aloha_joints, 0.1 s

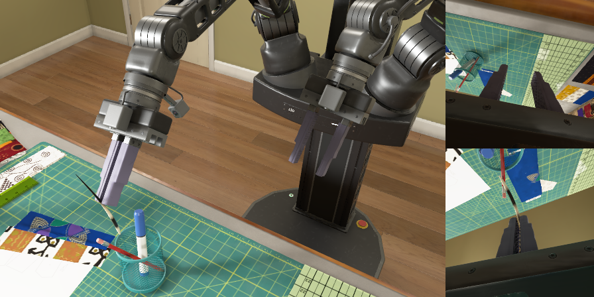R joints -29 53 -38 55 17 34 2, 827 -112 229, 72 9 -69, 1 99 14, 5. L joints -28 8 -10 114 -36 35 35, 565 112 208, 53 -10 -84, 8 99 -6, 42. Torso joints 596. Camera 1122 276 683, -67 -41 -62, -53 85 0
[-0.489, 0.146, -0.179, 1.990, -0.623, 0.605, 0.605, 0.38, -0.509, 0.932, -0.672, 0.959, 0.304, 0.593, 0.027, 0.04, 0.596]

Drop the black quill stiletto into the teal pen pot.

[-0.489, 0.147, -0.179, 1.989, -0.624, 0.605, 0.604, 0.38, -0.507, 0.930, -0.669, 0.968, 0.305, 0.584, 0.024, 0.00, 0.596]
